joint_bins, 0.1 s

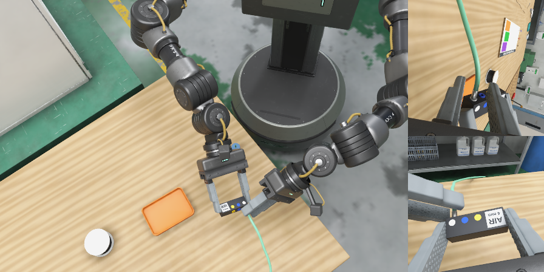R joints 106 16 -103 73 -31 -14 -82, 797 -26 987, 78 44 -45, 60 -74 31, 69. L joints 86 13 -58 58 -51 -12 155, 803 22 980, 64 -61 -47, 22 -44 87, 28. Torso joints 549. Camera 1005 80 1934, -35 -21 -91, -28 95 -12

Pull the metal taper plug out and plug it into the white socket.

128 128 128 128 128 128 128 138 128 135 132 141 120 125 135 64 128
